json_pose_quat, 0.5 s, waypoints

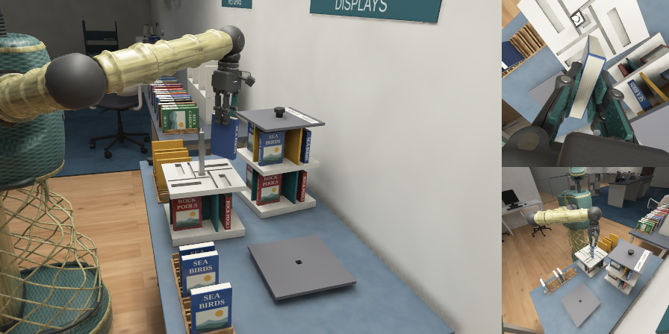R 678 -464 394, -5 0 -100, 82 57 -4, 20. Base. Camera 276 -1562 725, 38 84 -39, 92 -40 4
{"arm": {"position": [0.678, -0.464, 0.394], "rotation": [0.022, -0.463, -0.886, 0.013], "gripper": 0.020}, "base": [0.000, 0.000, 0.000]}

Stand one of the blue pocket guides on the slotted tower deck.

{"arm": {"position": [0.677, -0.375, 0.385], "rotation": [0.017, -0.091, -0.995, 0.032], "gripper": 0.000}}
